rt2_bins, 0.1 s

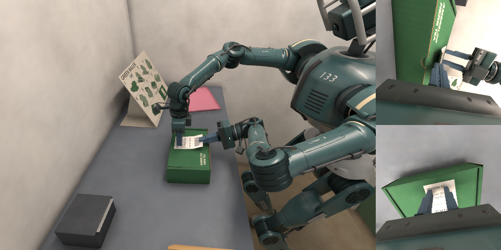R 564 5 96, -1 0 -100, -4 -100 0, 28. L 473 5 95, 94 -4 -33, 33 -1 94, 0. Base. Camera 545 628 615, -2 -81 -58, -100 1 2

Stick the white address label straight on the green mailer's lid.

0 128 128 127 128 128 128 190 128 128 130 128 128 128 223 128 128 128
